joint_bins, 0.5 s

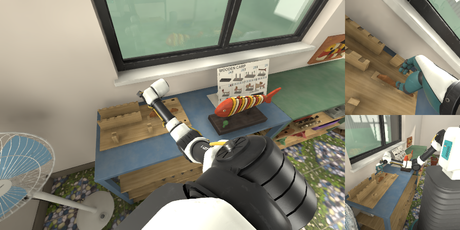R joints 27 18 77 3 -70 21, 576 -404 133, 0 0 -100, 91 -41 0, 30, tips 15 25 124, 24 69 125, 6 70 125, -10 40 66, -22 39 60. Torso joints 440. Base. Head -43 49. Camera 50 -58 740, 48 -44 -76, -68 -73 0

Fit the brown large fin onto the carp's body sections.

127 123 111 122 145 131 80 128 128 128 128 128 128 128 128 128 128 128 128 128 128 128 128 128 128 128 128 128
